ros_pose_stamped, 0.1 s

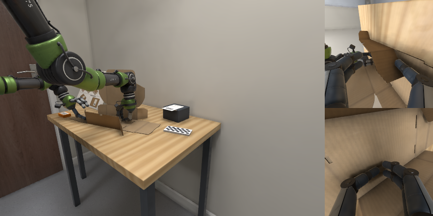R 585 -150 17, 11 50 -86, 17 84 52, 6, tips 0 -7 141, 12 16 147, -12 16 147. L 493 40 63, 3 -91 -42, 16 42 -90, 72, tips 0 45 145, 12 -44 146, -12 -44 146. Base. Camera -103 -700 325, 88 39 -28, 40 -92 0
right_pose: {position: {x: 0.5847, y: -0.1496, z: 0.0169}, orientation: {x: 0.100, y: 0.958, z: 0.266, w: 0.031}}
right_gripper: {position: 0.0057}
right_thumb: {thumb_x: 0.0000, thumb_y: -0.0071, thumb_z: 0.1410}
right_index: {index_x: 0.0115, index_y: 0.0160, index_z: 0.1466}
right_middle: {middle_x: -0.0115, middle_y: 0.0155, middle_z: 0.1467}
left_pose: {position: {x: 0.4933, y: 0.0396, z: 0.0629}, orientation: {x: 0.058, y: 0.840, z: -0.536, w: 0.054}}
left_gripper: {position: 0.0724}
left_thumb: {thumb_x: 0.0000, thumb_y: 0.0454, thumb_z: 0.1450}
left_index: {index_x: 0.0115, index_y: -0.0441, index_z: 0.1464}
left_middle: {middle_x: -0.0115, middle_y: -0.0441, middle_z: 0.1464}
base: {forward: 0.0000, left: 0.0000, turn_left: 0.000}

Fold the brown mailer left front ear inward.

right_pose: {position: {x: 0.5841, y: -0.1505, z: 0.0016}, orientation: {x: 0.101, y: 0.958, z: 0.265, w: 0.030}}
right_gripper: {position: 0.0490}
right_thumb: {thumb_x: 0.0000, thumb_y: -0.0496, thumb_z: 0.1490}
right_index: {index_x: 0.0115, index_y: 0.0154, index_z: 0.1466}
right_middle: {middle_x: -0.0115, middle_y: 0.0153, middle_z: 0.1468}
left_pose: {position: {x: 0.5191, y: -0.0062, z: 0.0618}, orientation: {x: 0.067, y: 0.841, z: -0.535, w: 0.052}}
left_gripper: {position: 0.0726}
left_thumb: {thumb_x: 0.0000, thumb_y: 0.0452, thumb_z: 0.1451}
left_index: {index_x: 0.0115, index_y: -0.0444, index_z: 0.1464}
left_middle: {middle_x: -0.0115, middle_y: -0.0444, middle_z: 0.1464}
